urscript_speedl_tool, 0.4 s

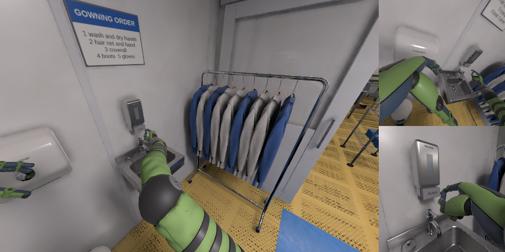R -301 500 712, -62 67 42, 7 -48 87, 0, tips 35 91 108, 32 123 142, 5 30 67. L -442 288 232, 56 60 57, 75 -7 -66, 118, tips 15 27 141, 23 -110 144, 6 -110 144. Camera 1650, 0 47 88, 100 0 0

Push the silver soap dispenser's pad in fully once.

speedl(in_tool([-0.040, -0.041, -0.112, 0.00, 0.00, 0.00]), a=5) # right
rq_move(255) # right
set_thumb([0.000, 0.000, 0.000]) # right
set_index([-0.002, -0.004, 0.002]) # right
set_middle([0.000, 0.000, 0.000]) # right
speedl(in_tool([0.001, 0.001, 0.000, 0.00, 0.00, 0.00]), a=5) # left
rq_move(0) # left
set_thumb([0.000, 0.000, 0.000]) # left
set_index([0.000, 0.000, 0.000]) # left
set_middle([0.000, 0.000, 0.000]) # left
